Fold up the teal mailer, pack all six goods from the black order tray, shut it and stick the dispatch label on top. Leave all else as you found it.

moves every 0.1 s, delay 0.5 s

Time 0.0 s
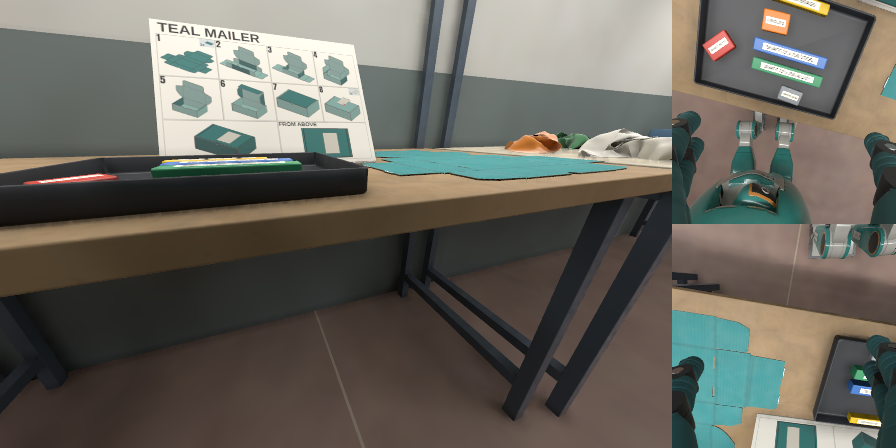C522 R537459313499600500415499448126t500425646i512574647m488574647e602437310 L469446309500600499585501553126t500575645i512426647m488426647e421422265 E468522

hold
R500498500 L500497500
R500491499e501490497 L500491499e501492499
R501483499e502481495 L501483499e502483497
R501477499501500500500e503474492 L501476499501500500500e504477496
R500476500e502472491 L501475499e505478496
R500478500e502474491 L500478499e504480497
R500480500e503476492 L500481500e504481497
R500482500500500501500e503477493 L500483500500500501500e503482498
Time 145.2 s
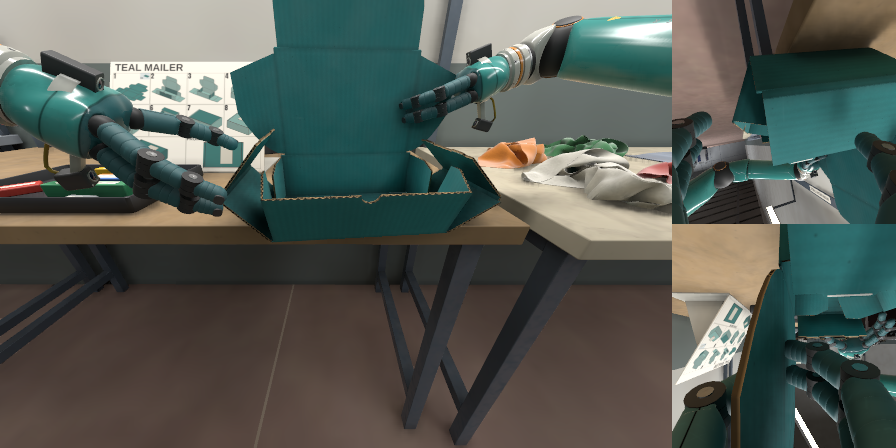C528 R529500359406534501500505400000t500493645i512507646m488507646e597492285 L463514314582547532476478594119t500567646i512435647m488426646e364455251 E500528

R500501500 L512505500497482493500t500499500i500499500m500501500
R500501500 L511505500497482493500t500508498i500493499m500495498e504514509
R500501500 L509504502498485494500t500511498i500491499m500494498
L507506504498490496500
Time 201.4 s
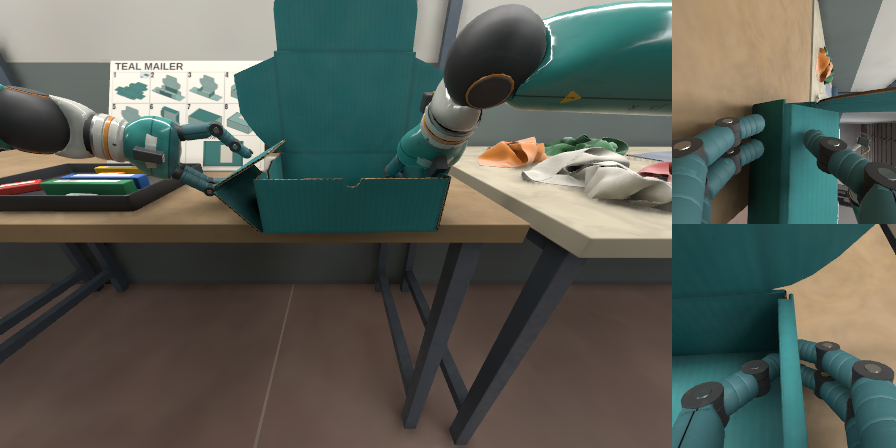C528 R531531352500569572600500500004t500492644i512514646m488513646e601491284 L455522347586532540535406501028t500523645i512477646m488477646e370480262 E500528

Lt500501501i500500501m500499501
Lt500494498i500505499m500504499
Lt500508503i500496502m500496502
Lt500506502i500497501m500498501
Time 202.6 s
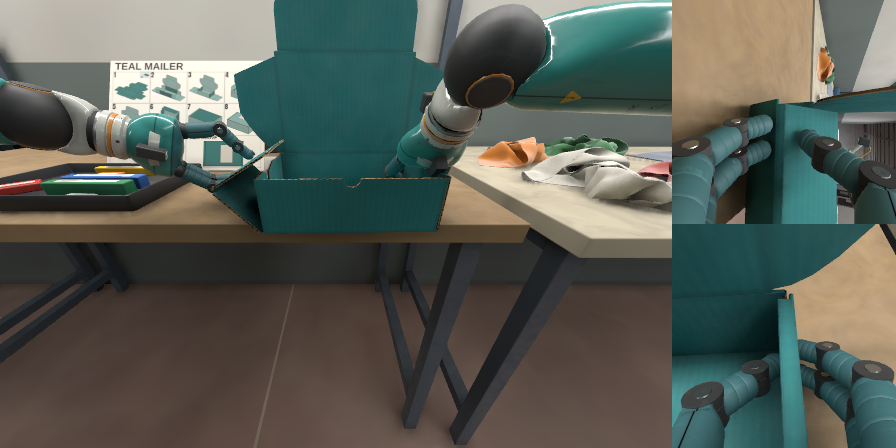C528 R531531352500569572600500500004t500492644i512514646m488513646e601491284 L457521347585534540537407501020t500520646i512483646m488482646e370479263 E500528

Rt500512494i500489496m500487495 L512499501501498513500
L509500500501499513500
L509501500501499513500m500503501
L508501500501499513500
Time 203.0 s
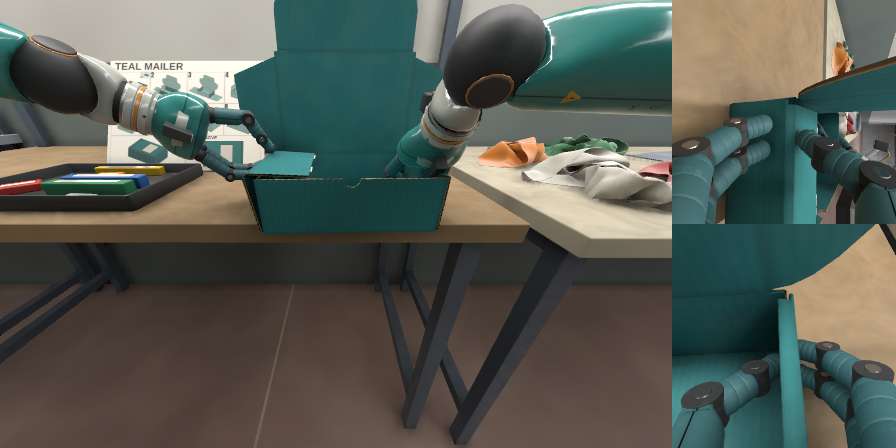C528 R531531352500569572600500500004t500492644i512514646m488513646e601491284 L466519347578547540551414501020t500519645i512483647m488482646e374467270 E500528

L507501501501499511500m500505500
R500507500 L505502502501499509500m500506499
L504503501500499507500m500507499
L504502501500499507500m500507499
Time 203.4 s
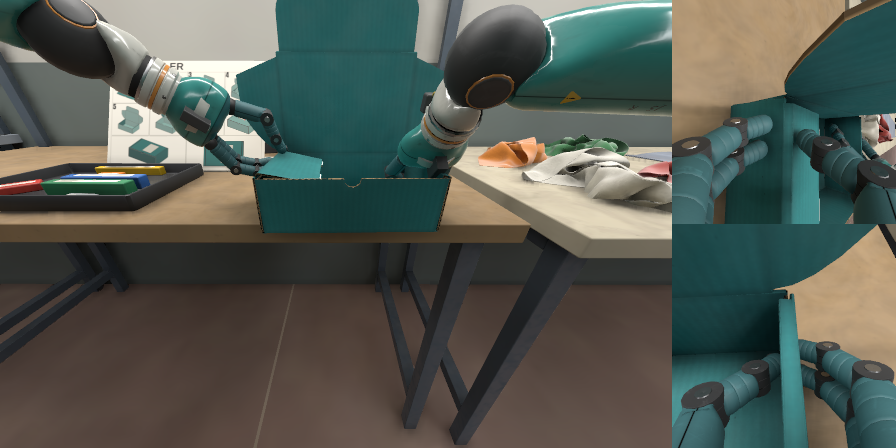C528 R531531352500569572600500500004t500492644i512514646m488514647e601491284 L469518347565562544568427502021t500519646i512483647m488479647e387440280 E500528

L504502502501499507500m500507498e525484505
L504502502502499507500m500507498e519490504
L504503502501500507500t500501500e516492503
L504503502501500507500m500507498e514495503
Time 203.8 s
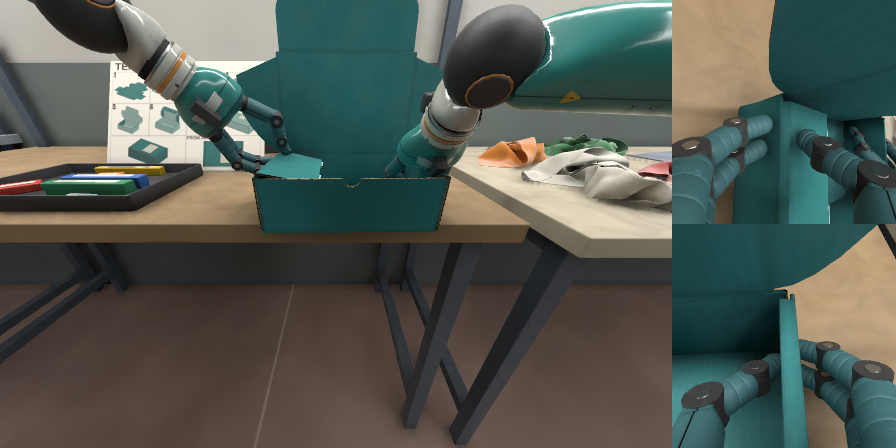C528 R531531352500569572600500500004t500492644i512514646m488514647e601491284 L470518348555570546578438502021t500519646i512483647m488479648e402425284 E500528

L505502502501499507500m500506498e512497503
L505503501500499507500e511498503
L505503500500500507500e513497503
L505503500501500507500t500499499m500505498e516496503
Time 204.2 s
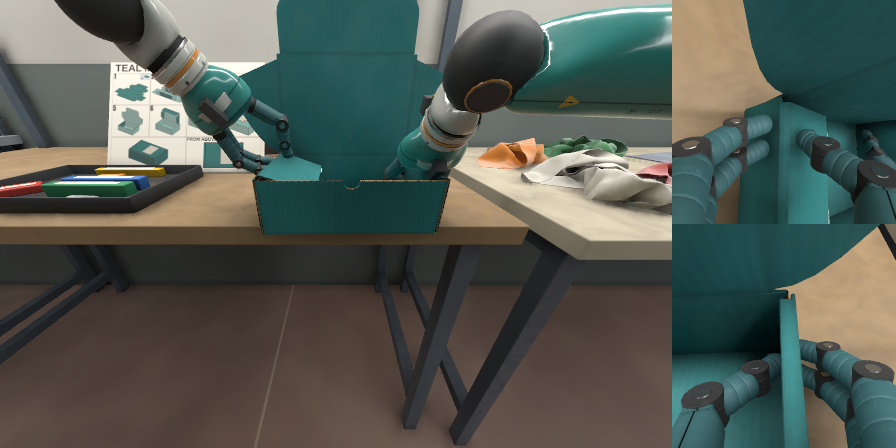C528 R531532352500569573600500500004t500492644i512514646m488514647e601492284 L470519348547574548584445502020t500519646i512483647m488481647e409420285 E500528

L505503500501500507500e516496503
L505504500500500507500e516497503
Rt500511495i500488495 L506506500502499511500e525496504
L508509500505499518500m500504499e540497506
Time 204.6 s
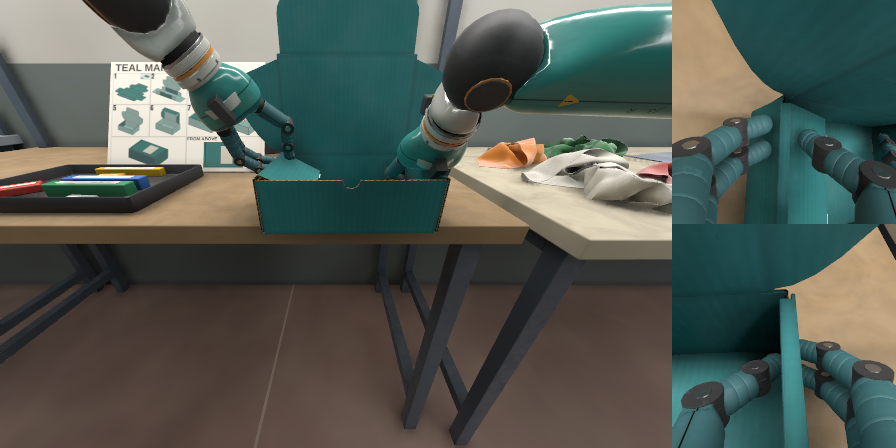C528 R531531352501569572600500500004t500492644i512514646m488514647e601492284 L470520348537578550590456502020t500520646i512483647m488483647e415417286 E500528

L509513500507498521500t500500501e541504509
L509519500509498519500m500502500e528519515
L506524499509499514500t500499500i500502500m500502500e513528518
L504527499509500509500t500495499i500505499m500505499e503534519
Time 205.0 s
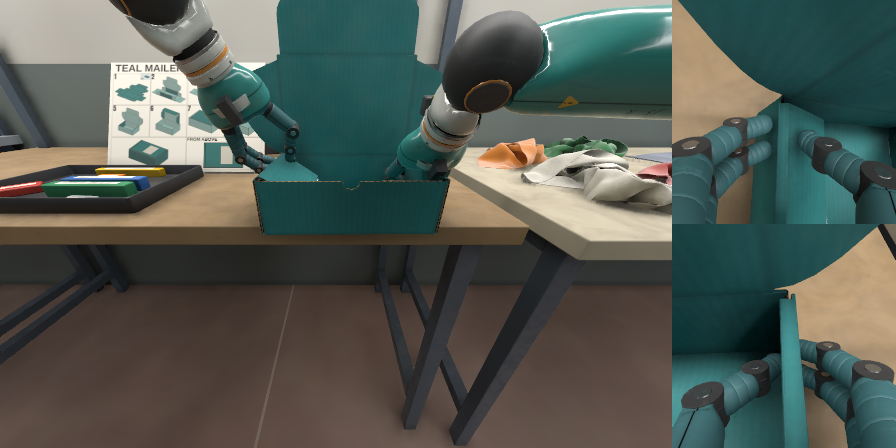C528 R531532352501569572600500500004t500492644i512514646m488514647e601492284 L471520348528581552594465503019t500519645i512483647m488483646e420415286 E500528

L504523498507500504500t500494497i500506498m500506498e497532516
Lt500496498m500505498
Lt500499500i500504499m500503499
Lt500501501
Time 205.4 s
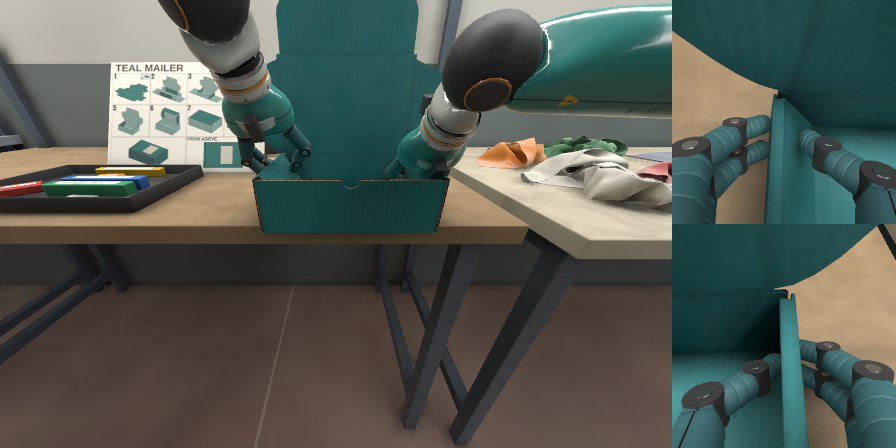C528 R531531352501569572600500500004t500492644i512514646m488514647e601492284 L471525349503578562600494503021t500520646i512482647m488482646e434416289 E500528

Li500504499m500504499
Li500504499m500503500
Li500503499
Lt500498499i500505499m500505499
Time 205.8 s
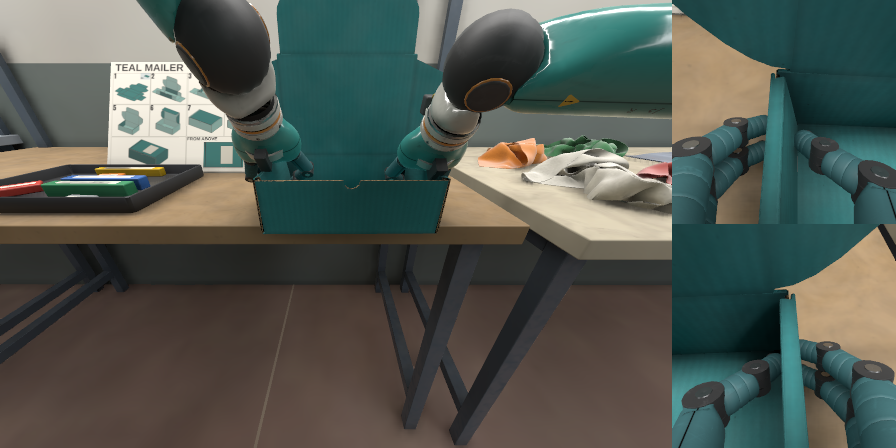C528 R531531352501569572600500500004t500493644i512514646m488514647e601492284 L471530349497573569600500503016t500517644i512483646m488483646e434427295 E500528

L503504499t500489496i500512496m500512496
L502503499t500479490i500520492m500520492e493506502
L501502499t500475487i500524489m500524489e489507502
L503501498t500482490i500522490e490505501
L503500498t500482491i500522490m500522490e491505501
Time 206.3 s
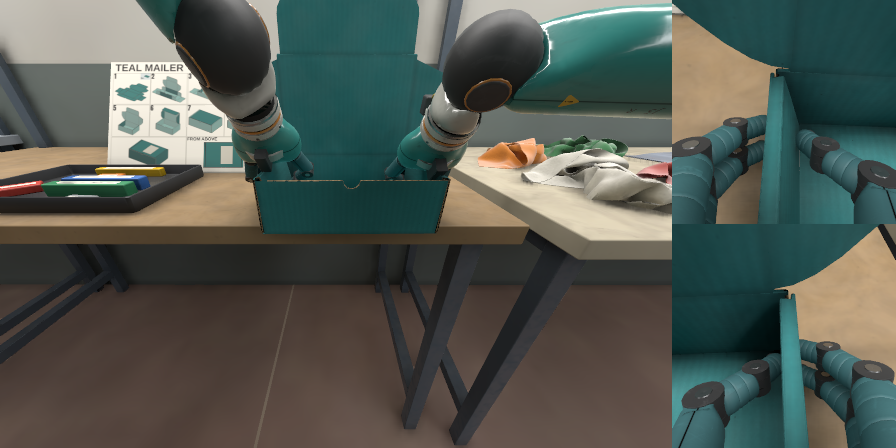C528 R531531352501569572600500500004t500493644i512514646m488514647e601492284 L471530349497573569600500503018t500518645i512482647m488482646e434427295 E500528

L503499499e491505501
Rt500513493i500489496 L503499500e492505501
L503500500e491506501
L503500500
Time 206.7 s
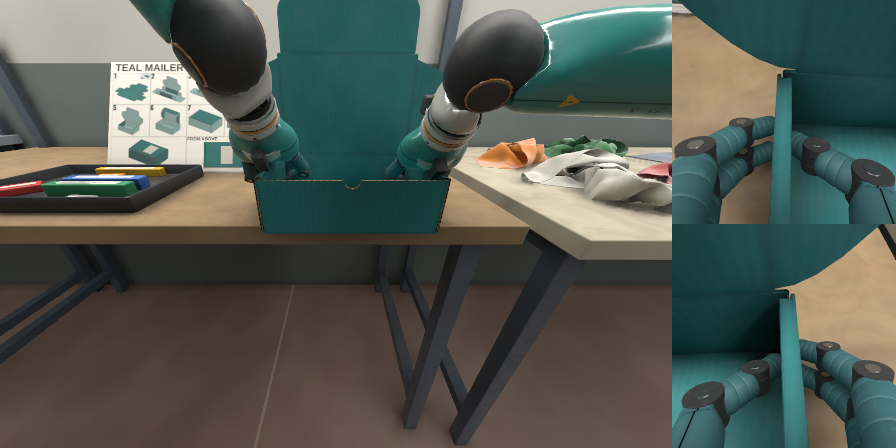C528 R531531352500569572600500500004t500492644i512514646m488514647e601492284 L470530349497573568600500504004t500509641i512488645m488488645e431428295 E500528

L503500500
L503499500
L503499500
L502499500
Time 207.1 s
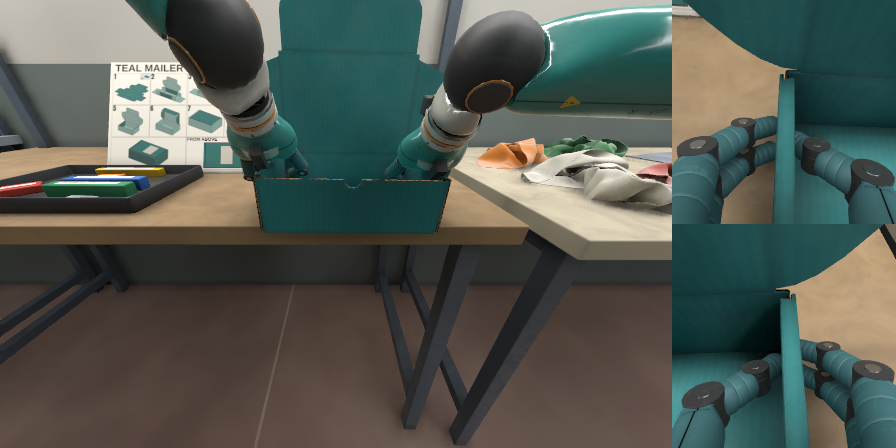C528 R531531352500569573600500500004t500493644i512514646m488514647e601492283 L470529349498573568600500503003t500510642i512489645m488489645e427429295 E500528

L502499500
L502499500500500500500t500483491i500518492m500519490
L502499500t500487494i500514494m500516493
Lt500485492i500516493m500518491
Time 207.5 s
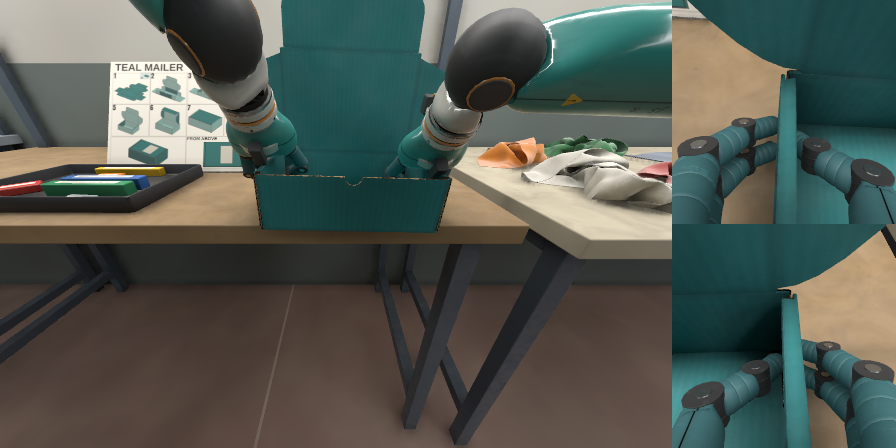C528 R531531352500569573600500500004t500493644i512514646m488514647e601492283 L470528349498573568600500503003t500510642i512489645m488489645e426429295 E500528

Lt500482490i500518491m500520490
Lt500481489i500520490m500521489
Lt500479489i500521490m500523488
Lt500482491i500518492m500520491
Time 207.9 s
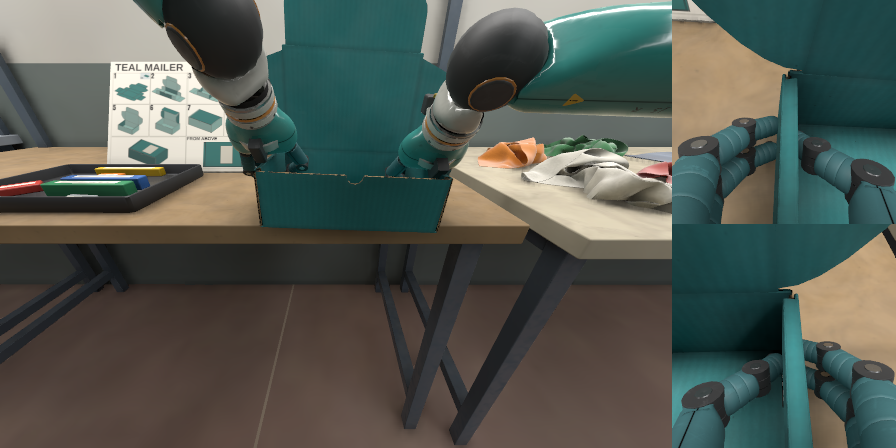C528 R531531352499569573600500501004t500493644i512514646m488513647e601491283 L470527349497573568600501503003t500510643i512489645m488489645e426428295 E500528

L501504499501500499500t500487494i500514494m500515493
L502508499502501499500t500492497i500510496m500512495
L502511499502501499500t500495498i500508497m500510496
L503511499502500499500t500497500i500506498m500508497
L503511499502500500500t500498500i500505498m500507497
L503511499502501500500t500499500i500505498m500506497
L503515499502501500500t500499500m500506498
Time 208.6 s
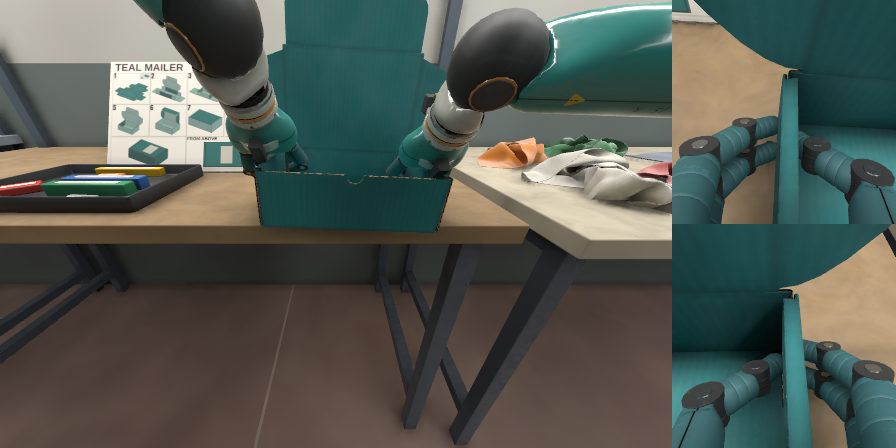C528 R531531352499569573600500501004t500493644i512514646m488513647e601491283 L470528349497572569600500503004t500510643i512490646m488489645e426429295 E500528

L503516499502501499500t500501500m500505498e499520506
Re502504497 L503515499t500498499i500504499m500503500e497518505
Lt500499499m500503500e500515505
Re502503496 Li500504499
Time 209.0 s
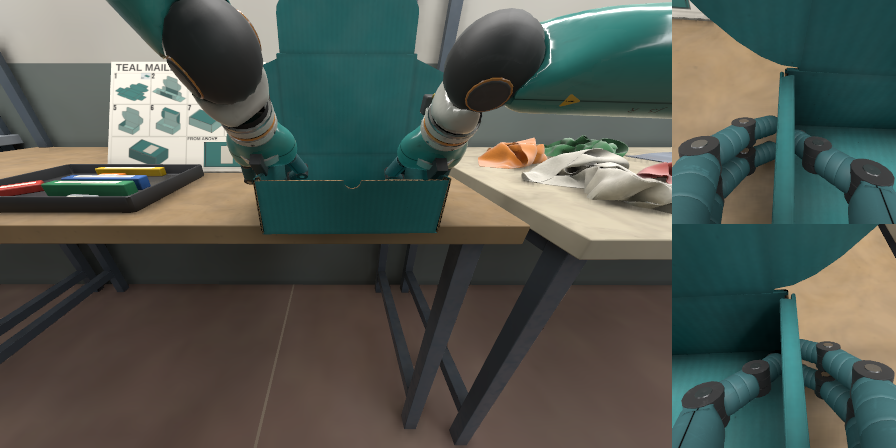C528 R531531352500569573600500500004t500493644i512514646m488514647e601492284 L470531349497569572600500504005t500511644i512489646m488489645e427433296 E500528

L502514499
L502513500503500501500m500504499
L502513499
hold
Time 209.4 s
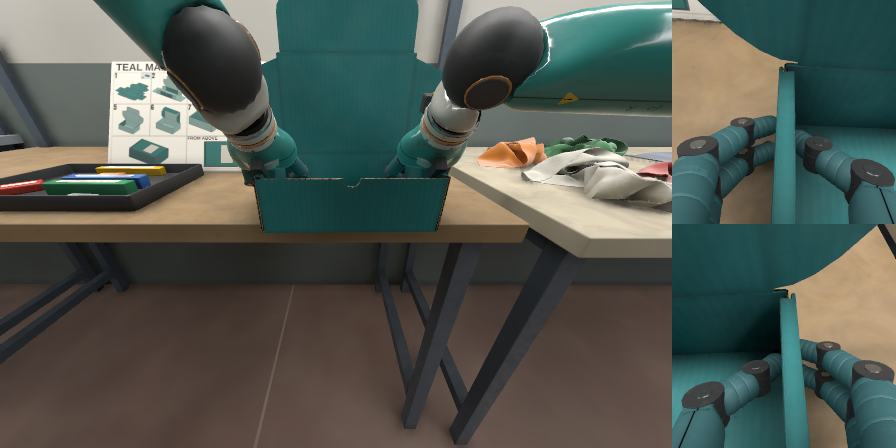C528 R531531352500569572600500500004t500493644i512514646m488514647e601491284 L470531349498568573600499503007t500512644i512488646m488488645e425435297 E500528

Rt500509496i500491497m500490497 Li500503499m500503499
Rt500503499i500497499m500497499 Li500501500m500501500
Rt500499500i500501500m500501500 Lt500501500i500499500m500499500
Rt500498500i500502500m500502500 Lt500503500i500498500m500498500
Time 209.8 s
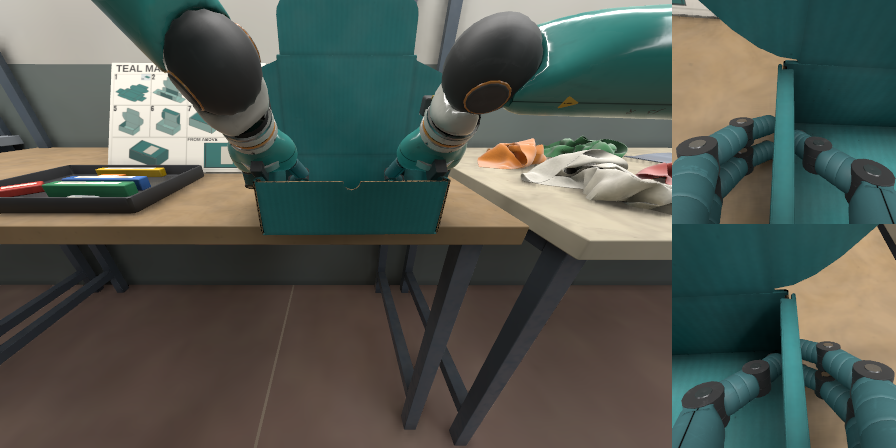C528 R531532352501569573600499500004t500493644i512514646m488514647e601491284 L470532349498569572600499503007t500511643i512487647m488487646e426435297 E500528

Rt500496500i500503500m500503500 Li500498500m500498500
Rt500496500i500503500m500503500
Ri500503500
Rt500498500
Rt500495500i500500499m500500499
Ri500497500m500499500
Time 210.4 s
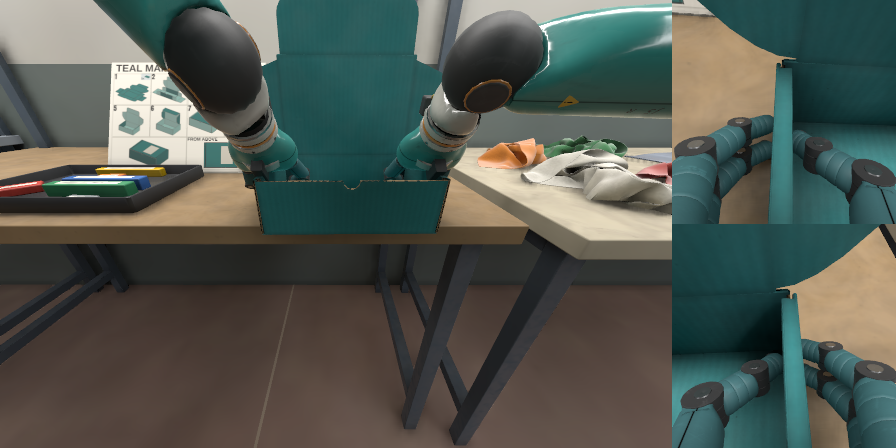C528 R531531352500569573600500500008t500492645i512517647m488516647e601491284 L470532349499570572600499502010t500512643i512485647m488485647e425435297 E500528

R502506501502500500500t500495501m500499500 L500511500
R502501501500499500500i500498500m500499500 L500505500501498501500
R501494501497499500500i500499500 L501497499499498502500
R500488502496499500500 L502490500498499502500
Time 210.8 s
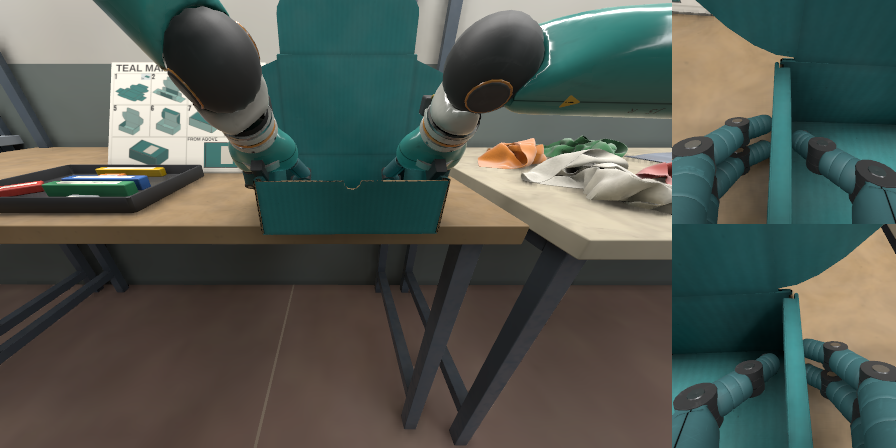C528 R531531352500569573600500501015t500487645i512520647m488519647e601491284 L471532349500570572600499502013t500514643i512483647m488483647e425435297 E500528

R500486501496499500500 L502486499496500501500t500502501i500499500
R500492499 L501490499
R500498499499499500500
Li500500499
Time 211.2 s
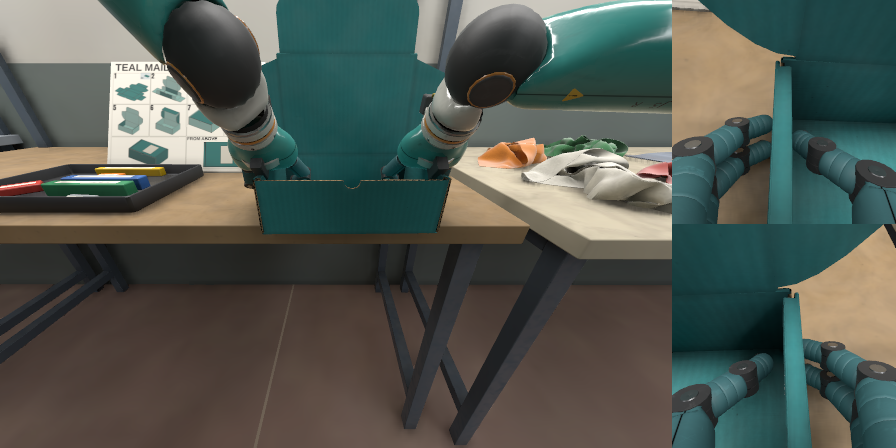C528 R531531351499571571600500501018t500482645i512518647m488518647e601491284 L471532348499572570600499502013t500514643i512483647m488483647e425434296 E500528

R500501501500500500500
R499501500i500498500 Lm500500499
hold
Ri500498499 L499502500
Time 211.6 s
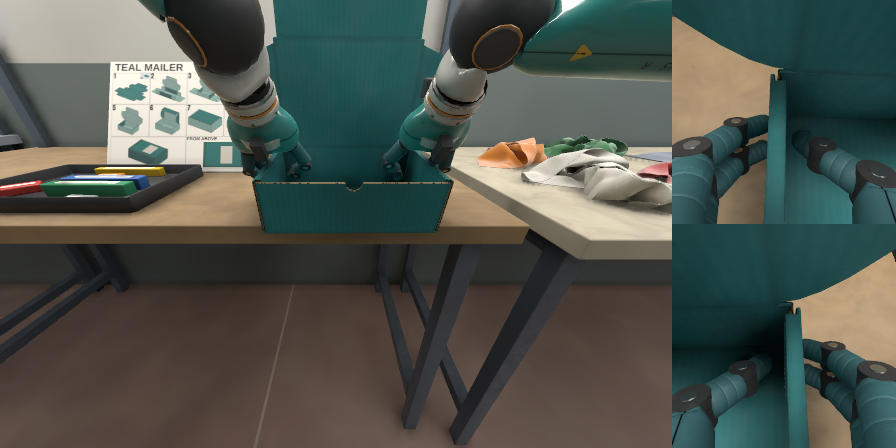C528 R531527351498574567600500503019t500482645i512518647m488518647e601487285 L471527348498574567600500502016t500515644i512482647m488483647e426428294 E500528

R500501500 Li500501500
Ri500498499 L500502500m500501500
hold
hold
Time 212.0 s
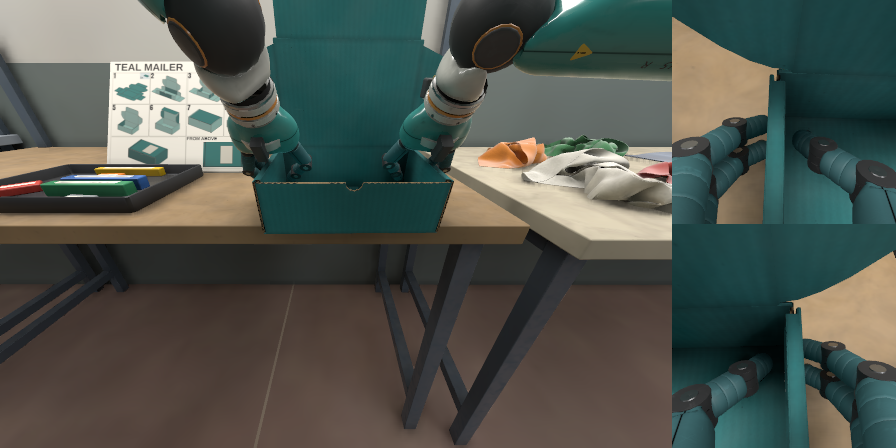C528 R531527351498574567600500503019t500482645i512518647m488518647e601487285 L471528348498574567600500502016t500515644i512482646m488482646e426429294 E500528

Li500502500
R501501500498500500500t500498500i500499499m500501500 L499502499498500500500t500501500i500501500
R502503500495500500500i500500499 L498504499495500500500
R502504500493500499500t500498500i500501500 L497504500493500500500t500502500i500499500m500499500
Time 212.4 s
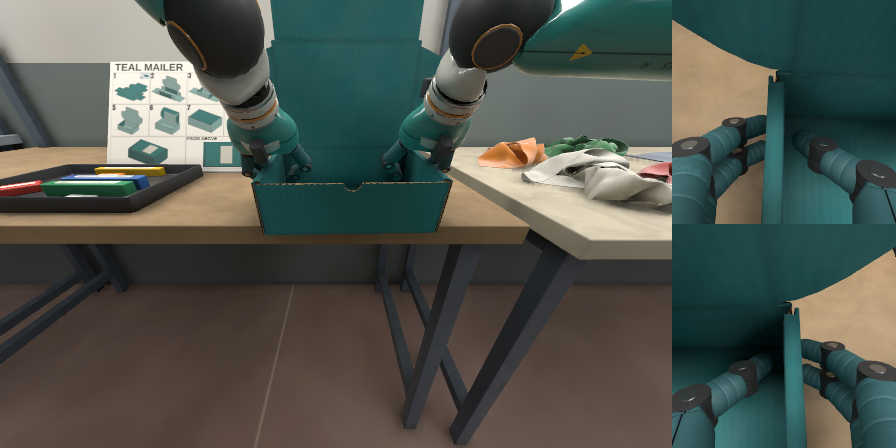C528 R531527351498574567600500503018t500482645i512518647m488518647e601487285 L471528348498574567600500502016t500515644i512482647m488482646e426429294 E500528

R502505499493500499500i500502501m500501500 L497504500493500500500t500502500m500498500e497499499
R502503499495500500500t500499500i500502501 L498503500495500500500t500503501i500498500
Lt500503501
hold
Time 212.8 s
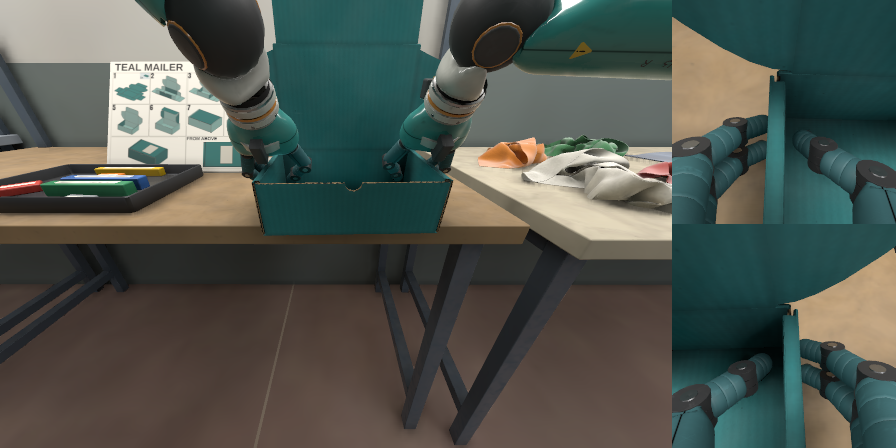C528 R531527351498576564600500503020t500481646i512517646m488518647e601486285 L471529347498576564600500502016t500516644i512482647m488483646e426429294 E500528

R500501500
Rt500505500i500495500m500494500 Lt500496500i500506499m500504500
Li500506499
Rt500505500i500495500m500494500 Lt500496500i500505500m500504500
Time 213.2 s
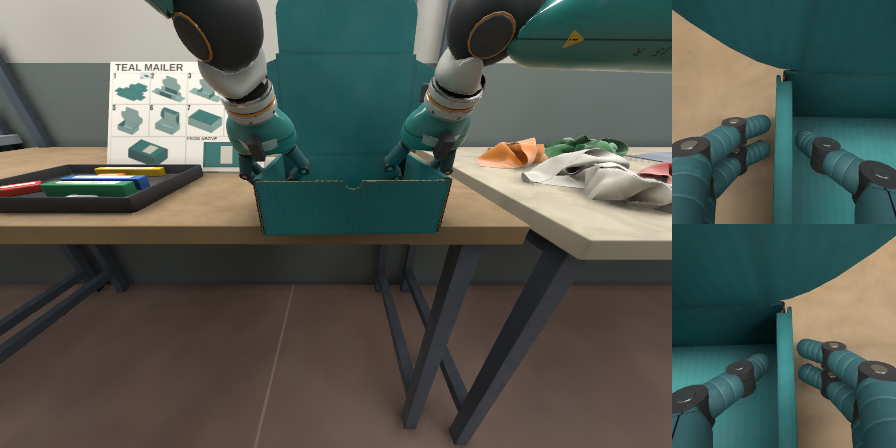C528 R532528351498581559600500503022t500480646i512519647m488519647e601485286 L470530347499581559600500503020t500518645i512481647m488481646e425428294 E500528

Rt500505500i500495500m500494500 Lt500496500i500504500m500504500
Rt500505500i500495500m500494500 Lt500496500i500504500m500504500
Rt500505500i500495500m500494500 Lt500496500i500505500m500504500
Rt500503500i500499500m500499499 Lt500496500i500499500m500504500
Rt500506497i500495497m500494497 Lt500498500i500499500m500502500
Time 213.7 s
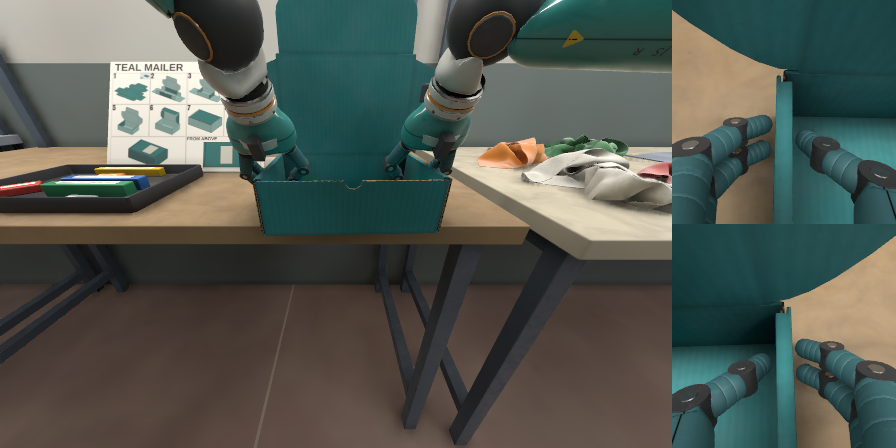C528 R532529351498581559600500503014t500483646i512515647m488515647e601485286 L470530347499581559600500502015t500516645i512485646m488484646e425428294 E500528

Rt500512494i500490495m500489495 L500501500t500495498i500505498m500504499
Rt500516492i500486494m500485494 Lt500490495i500511496m500508496
Ri500488495m500486494 Lt500485492i500514494m500512494
Ri500488495 Lt500486493i500512495m500512495
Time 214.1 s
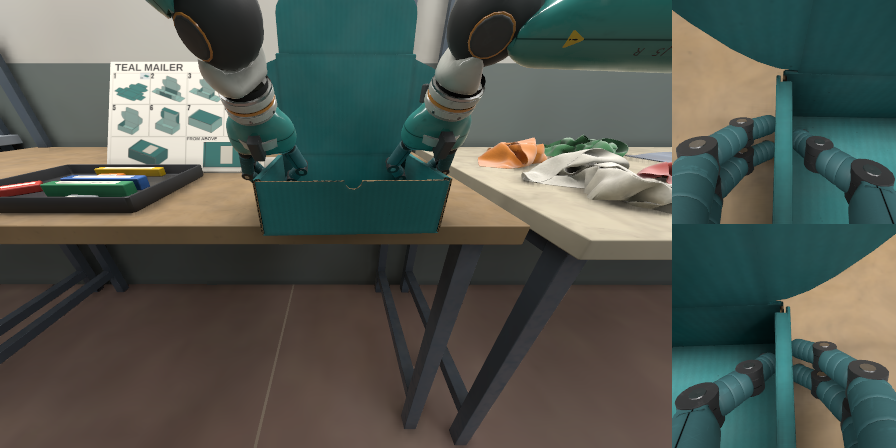C528 R532529351498581559600500503007t500487646i512512647m488511648e601485286 L470530347498581559600500503008t500513645i512487647m488487647e425428294 E500528

Li500512495
hold
hold
hold
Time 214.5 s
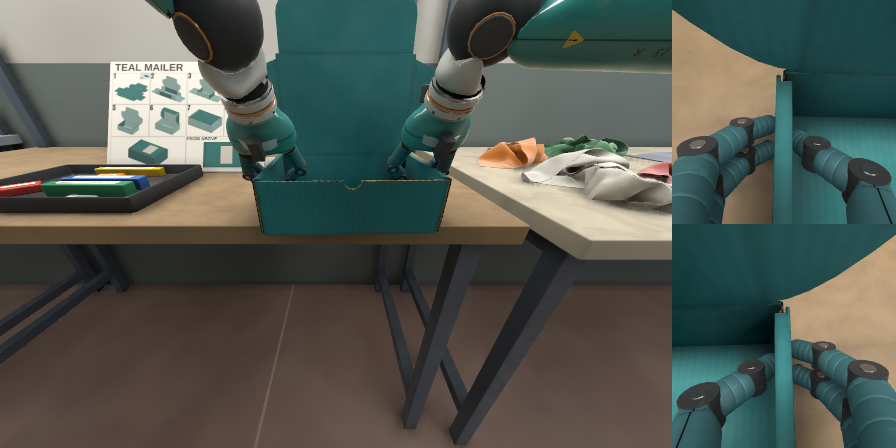C528 R532529351498581559600500503004t500489645i512511646m488510647e601486286 L470530347499581559600500502006t500511645i512488646m488488646e425428294 E500528

hold
L501499500
hold
R500499500 L501499500
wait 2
R500501500500500504500 L500500500500500496500
R500501500500500508500 L499500500500500492500
R501500499499500512500 L498500500500500488500
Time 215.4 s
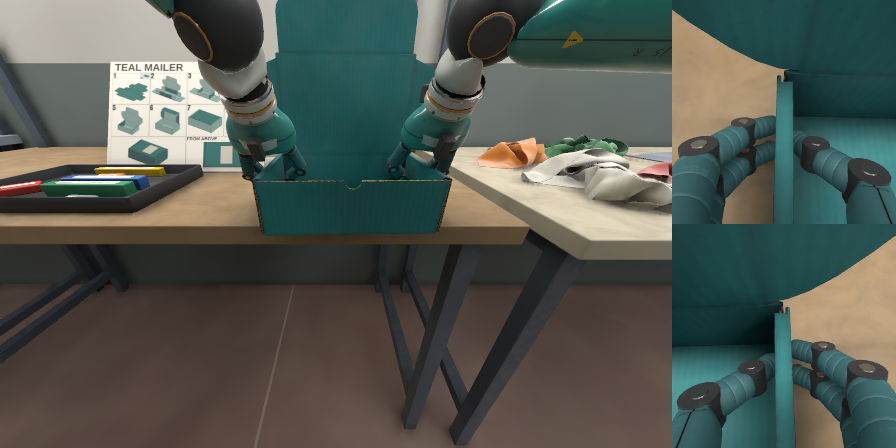C528 R532529351498581559600500503004t500489645i512511646m488510647e601486286 L470530347498581559600500503004t500510644i512488646m488489646e425428294 E500528

R501500499499500514500 L498500500500500486500
R501500500500500515500 L498500500500500485500
R501501500500500515500 L498500500500500485500i500509497m500513495
R501501500500500512500i500491497m500485494 L499500500500500488500
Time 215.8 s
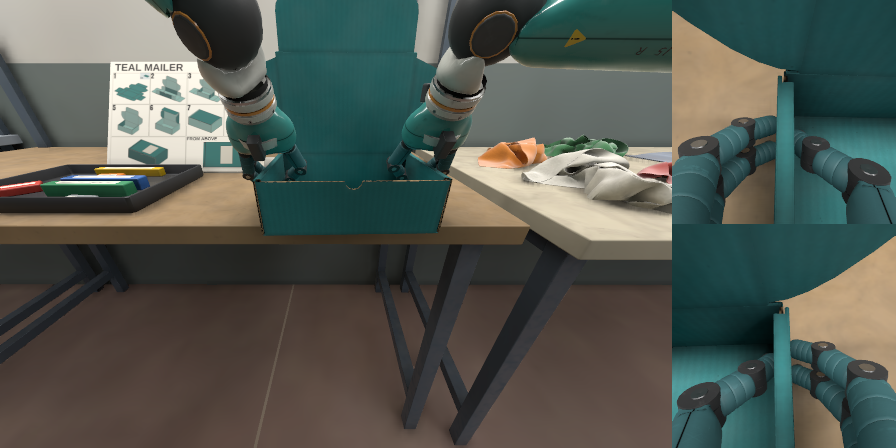C528 R532529351496581559600502503004t500489645i512511646m488510647e601486285 L470530347500581559600498503004t500510644i512489646m488489646e424428294 E500528

R501501500500500508500 L500500500500500491500
R500500500500500505500 L500500500
Ri500493497
Li500506498
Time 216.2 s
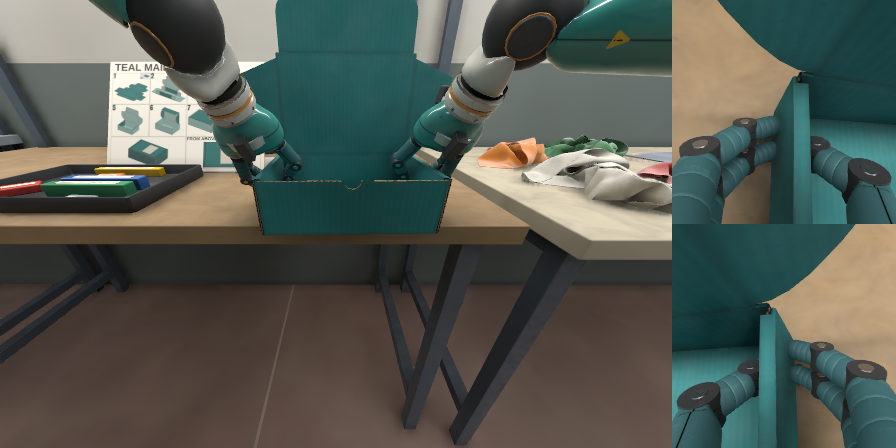C528 R532529351481579558598522503004t500489645i512509646m488511647e608487280 L470530347516579559598479503005t500511645i512490645m488488646e412432292 E500528

hold
R499499500 L501498500
R499488500 L501487500
R499475500 L501475500
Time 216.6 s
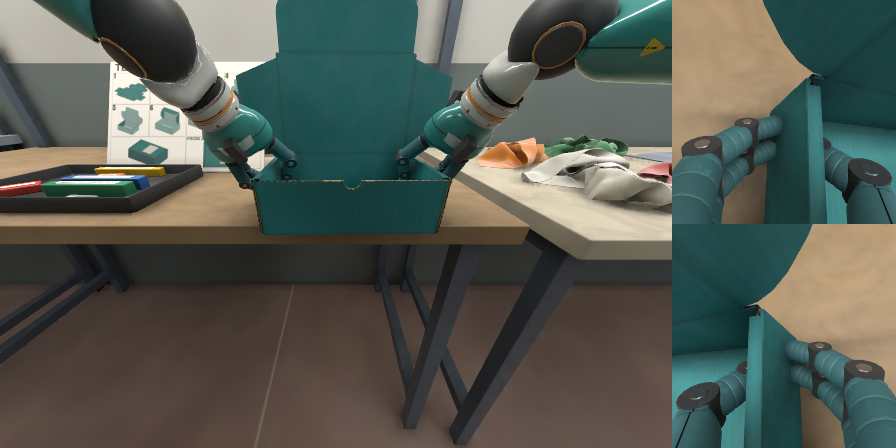C528 R532528351471576558594534503005t500488646i512508646m488511647e612489276 L469530347525577559594467503005t500512645i512491645m488488646e404436290 E500528

R500470500t500517491i500494498 L501471500
R499475500 L500475499
R499485501 L500484500
hold
hold
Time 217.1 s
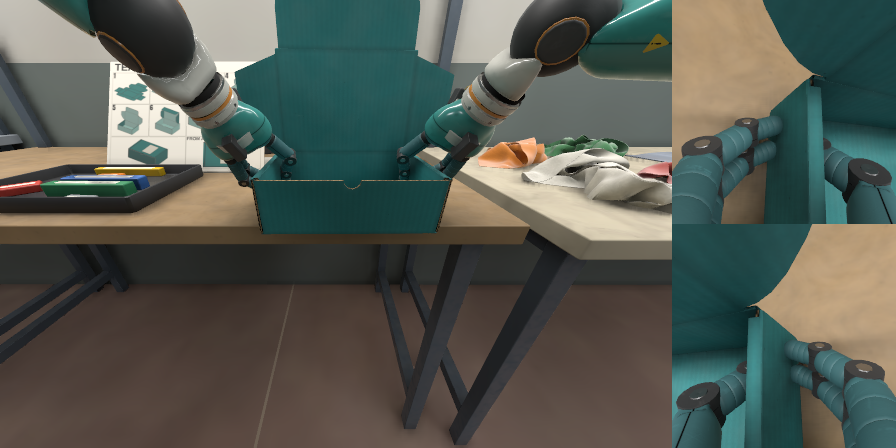C528 R532525351471576558594534503005t500488646i512508645m488511647e612486276 L469526347525576559594467503005t500512645i512491646m488487646e404432288 E500528

R499499500
hold
B503503500
B508509500
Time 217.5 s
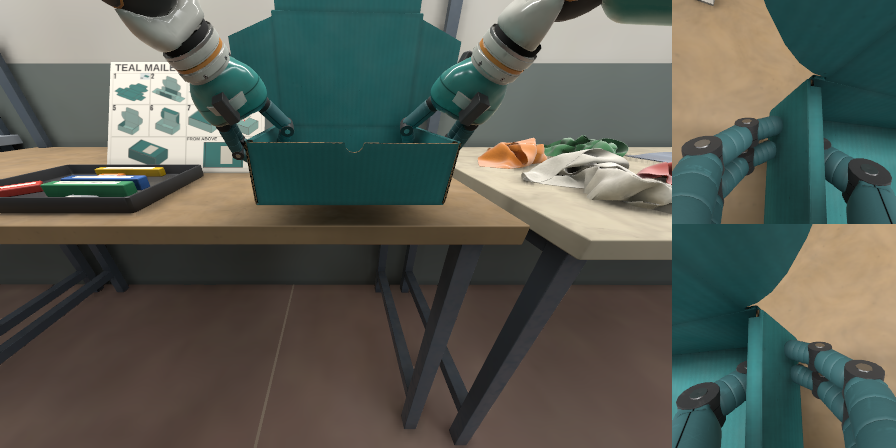C528 R532517351471576558594534503005t500488646i512508646m488512647e612483277 L469518347526576559594466503005t500512645i512491646m488487646e404426285 E500528

B513516500
Lt500484492i500505499m500514494 B519522500
R498500501 B523527500
B526531500
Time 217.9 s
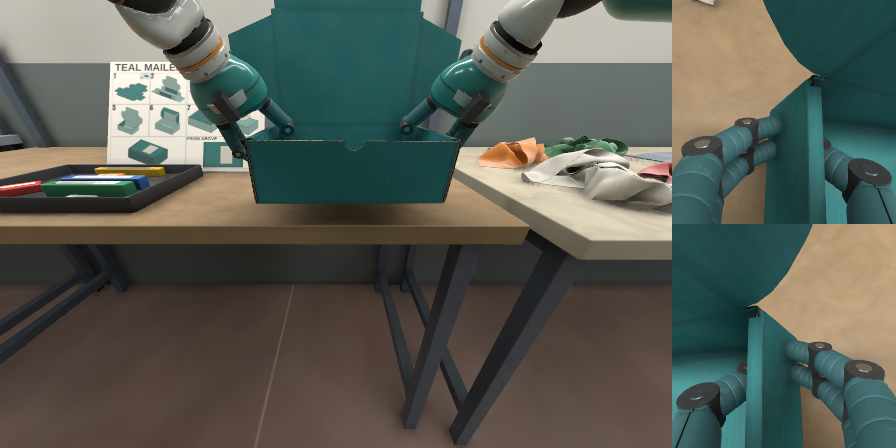C528 R532516351471576558594534503005t500488646i512508646m488512647e611483278 L469517347526576559594466503005t500512645i512491646m488487646e404426286 E500528

Ri500495498 B528533500
B528533500
B528533500
B527532500
